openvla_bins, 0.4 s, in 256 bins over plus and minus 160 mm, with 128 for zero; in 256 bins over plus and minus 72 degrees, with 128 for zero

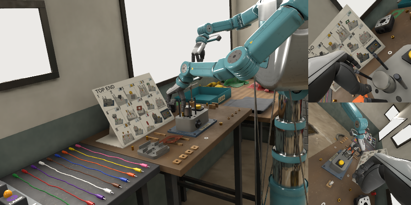R 248 -194 1466, 10 96 26, -68 26 -69, 0, tips 15 44 116, 25 48 125, 3 45 122. L 106 29 1291, 10 96 26, 78 8 -61, 39, tips 16 -10 124, 15 -84 125, 6 -44 75. Base. Camera 498, -10 -96 -26

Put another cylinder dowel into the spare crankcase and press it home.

128 128 128 128 128 128 3 128 123 132 129 130 129 129 130 130 127 124 124 128 127 127 68 128 118 128 128 137 128 128 128 128 128 128 128
